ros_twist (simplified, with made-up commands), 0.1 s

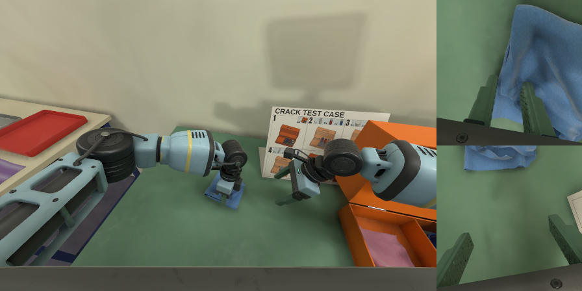R 403 -207 100, 11 42 -90, 97 -23 1, 90. L 406 -26 21, -19 9 -98, 90 -38 -21, 28. Base. Head 0 44. Camera 148 0 550, 72 0 -70, 0 -100 0

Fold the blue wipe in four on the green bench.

right_twist: {linear: {x: 0.000, y: 0.000, z: 0.000}, angular: {x: 0.00, y: 0.00, z: 0.00}}
right_gripper: {position: 0.090}
left_twist: {linear: {x: -0.002, y: 0.000, z: -0.018}, angular: {x: 0.00, y: 0.00, z: 0.00}}
left_gripper: {position: 0.028}
cmd_vel: {linear: {x: 0.000, y: 0.000}, angular: {z: 0.00}}
head: {pan: 0.00, tilt: 0.00}
